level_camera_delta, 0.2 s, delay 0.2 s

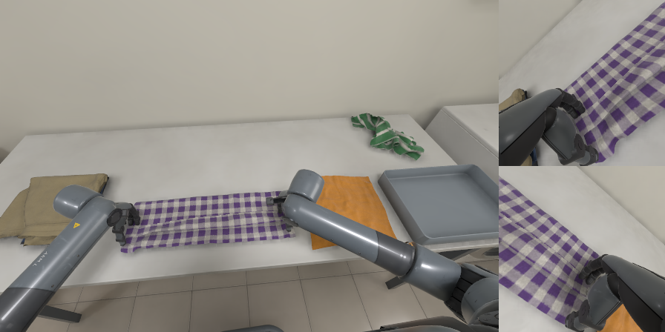R 120 649 343, 3 94 -34, -7 34 94, 67, tips 17 5 124, 27 88 125, 6 88 125, -16 89 121. L -382 650 299, 1 94 -35, 7 -35 -93, 67, tips 17 -5 124, 27 -89 125, 6 -89 125, -16 -89 121. Base. Head -7 49. Camera 1487, 0 75 66, 100 0 0

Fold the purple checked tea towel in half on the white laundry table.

R495494516500500500501t500500500i500500500m500500500r500500500 L506499505500500500501t500500500i500500500m500500500r500500500 B500500500
